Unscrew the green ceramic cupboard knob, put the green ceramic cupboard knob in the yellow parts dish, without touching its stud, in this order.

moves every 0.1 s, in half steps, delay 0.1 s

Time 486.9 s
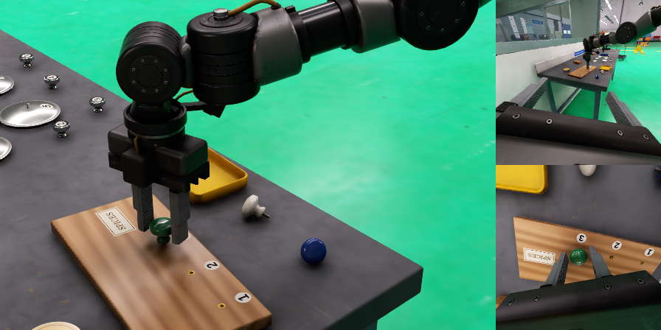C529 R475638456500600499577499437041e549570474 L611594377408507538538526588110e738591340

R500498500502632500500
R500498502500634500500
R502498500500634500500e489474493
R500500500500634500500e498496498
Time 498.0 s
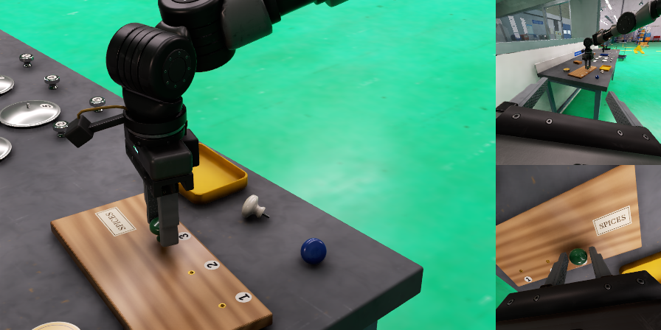C529 R475638456500600500461500592041e541558483 L611594377408507538538526588110e738591340

R502500500500626500500
R500500500500634500500
R500500500500636500500e524546494
R500500500500636500500
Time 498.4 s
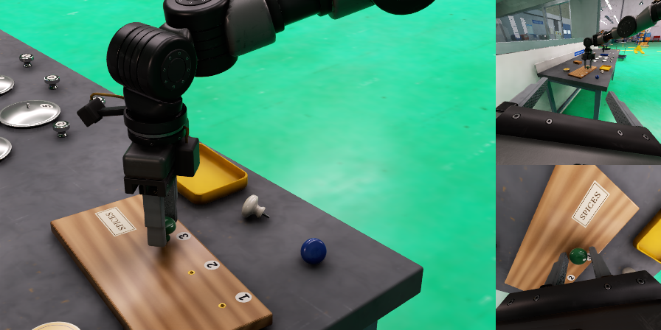C529 R475638456500600500528500596041e543564483 L611594377408507538538526588110e738591340

R502500500500636500500
R500500502500634500500
R502502500502632500500
R500500500502634500500
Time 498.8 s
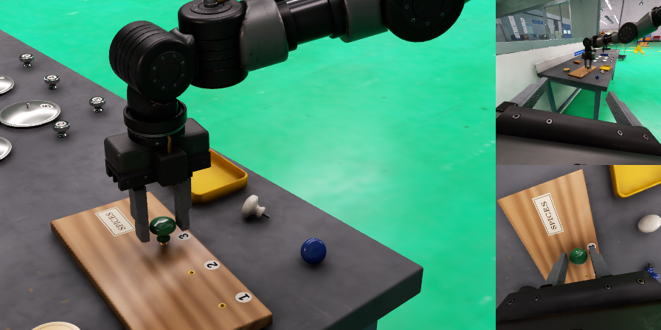C529 R475638456500600499592500540041e548572481 L611594377408507538538526588110e738591340

R500500498502634500500
R500500500500632500500
R500500500500632500500e499482470
R500500500500632500500
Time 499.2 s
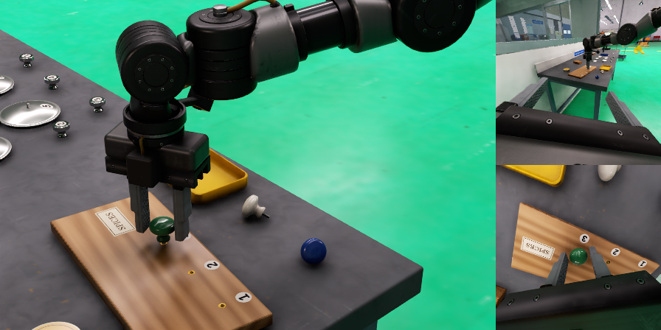C529 R475638456500600500589500455041e549572477 L611594377408507538538526588110e738591340

R500498500502632500500
R500498500502634500500
R500498500502634500500
R500498502500634500500
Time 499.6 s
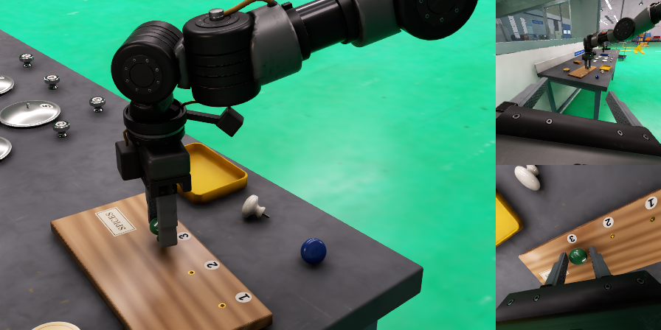C529 R475638456500600500524500403041e548566471 L611594377408507538538526588110e738591340

R500498502500632500500e491472493
R500498500500632500500e496490498
R500500500500634500500e498496500
R500500500500634500500e500498500
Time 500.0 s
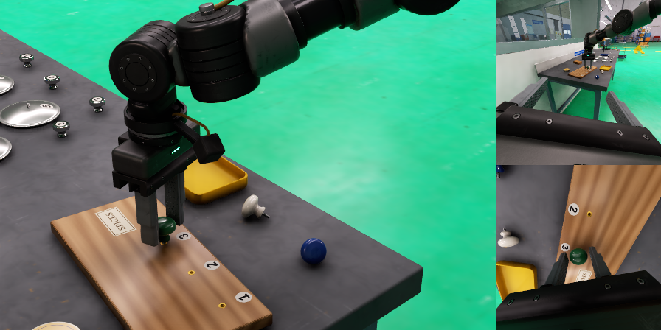C529 R475638456500600500441500419041e545560470 L611594377408507538538526588110e738591340

R500500500500634500500e500502500
R500500500500634500500e500502500
R500500500500634500500e500500500
R500498500500628500485e502502500
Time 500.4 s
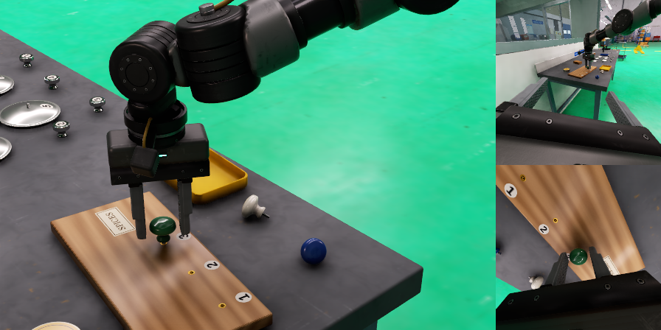C529 R475638456500600500400500492041e545560470 L611594377408507538538526588110e738591340

R500500500500584500500
R500500500500538500500e502508502
hold
hold
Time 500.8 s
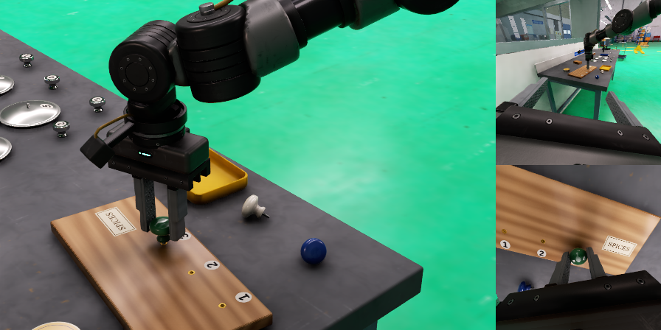C529 R475638456500600500413500549031e545560470 L611594377408507538538527588110e738591340

hold
hold
hold
R500500500500452500500
R500500500500404500500
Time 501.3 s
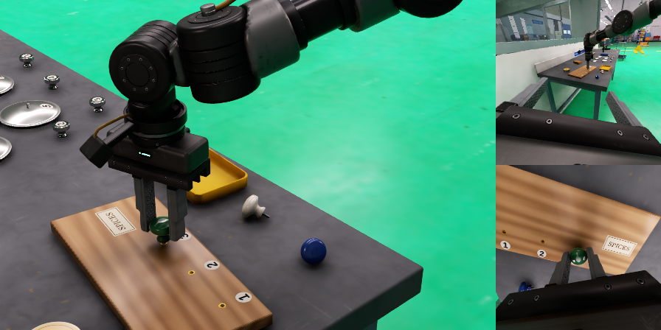C529 R475638456500600500412500548031e546561470 L611594377408507538538526588110e738591340

R500500500500370500500
R500500500500366500500
R500500500500366500500
R500500500500366500500
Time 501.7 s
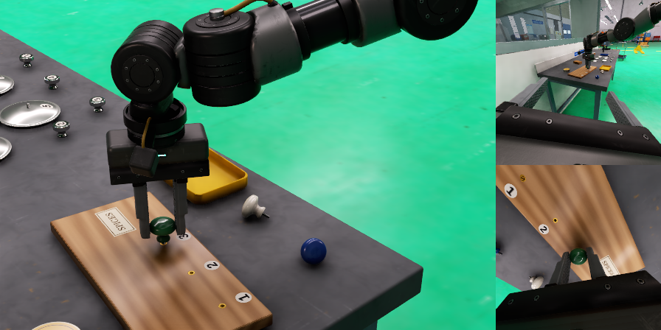C529 R475638456500600500404500471031e548567472 L611594377408507538538526588110e738591340

R500500502500366500500
R500500502500368500500
R500500502500366500500
R500500502500366500500
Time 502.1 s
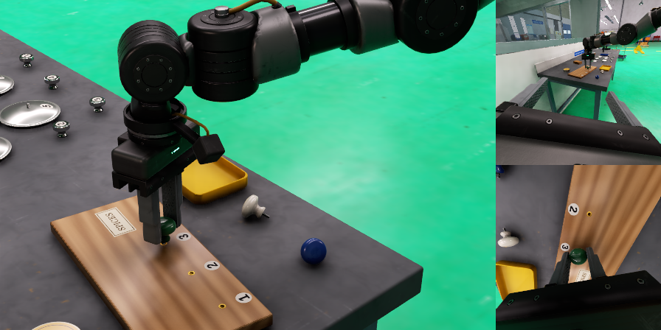C529 R475638456500600500460500408031e550573477 L611594377408507538538526588110e738591340

R500500502500366500500e484484525
R500500502500366500500
R500500502500366500500
R500500500500366500500
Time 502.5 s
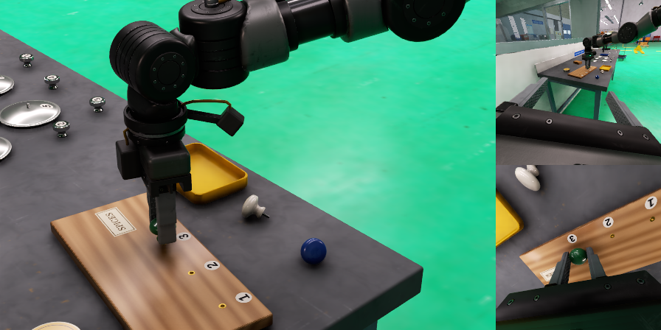C529 R475638456500600500544500410031e547571481 L611594377408507538538527588110e738590340

R500500500500364500500
R500500500500366500500
R500500502500366500500
R500500502500366500500e490478499
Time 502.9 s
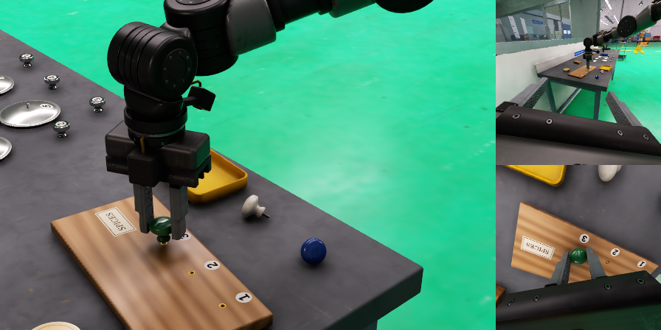C529 R475638456500600500597500476031e543563483 L611594377408507538538527588110e738590340

R500500502500368500500e496492498
R500500500500366500500e500502500
R500500500500364500500e500500498
R500500500500364502500e500500500
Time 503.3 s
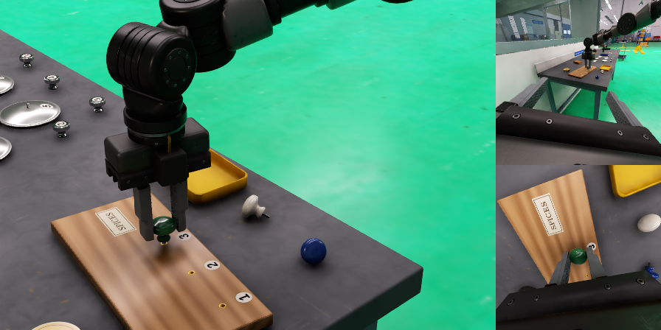C529 R475638456500600500582500558031e541560483 L611594377408507538538526588110e738591340

R500500500500366502500e500502498
R500500500500366500500e500500500
R500500500500366500500e500502500
R500500500500372500510
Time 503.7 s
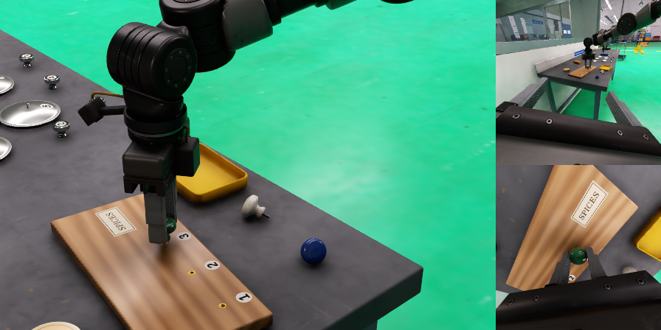C529 R475638456500600500509500600031e541560483 L611594377408507538538526588110e738591340

R500500500500414500500
R500500500500460500500
hold
R500500500500506500500
